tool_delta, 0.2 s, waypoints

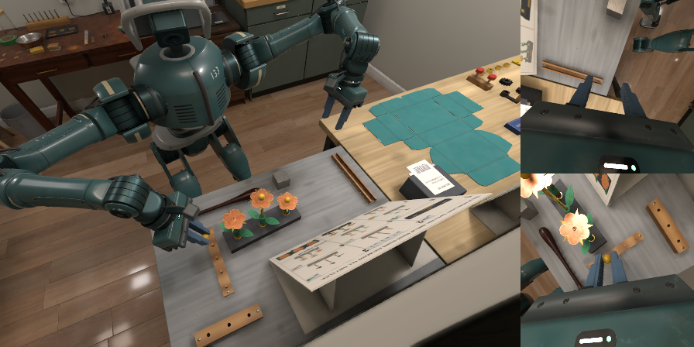R -149 555 241, 45 89 2, 3 1 -100, 15. L 206 503 584, -15 98 -10, -48 1 88, 50. Base. Camera 694, -2 79 61, 100 2 0

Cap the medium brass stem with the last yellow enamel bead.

R548472495518506468485
